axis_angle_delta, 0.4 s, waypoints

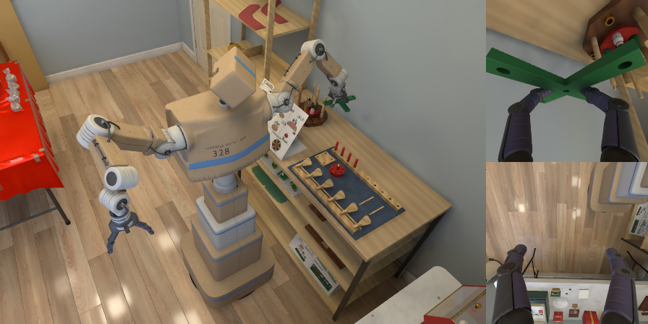R 288 -520 347, 0 0 -100, 0 100 0, 126, tips 0 -74 146, 0 74 147. L -87 794 244, -32 56 -76, -87 -50 -1, 40, tips 0 27 146, 0 -30 147. Base. Camera 1035 -532 1417, -59 36 -72, 51 86 2

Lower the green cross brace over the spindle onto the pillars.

right index: 0.0 0.0 0.0
left position: -13.7 -0.4 2.3; rotation: 0.00 0.00 1.00 28.0; gripper: 2.6; thumb: 0.0 -1.6 -0.5; index: 0.0 2.6 -0.8
base: 0.0 0.0 0.0
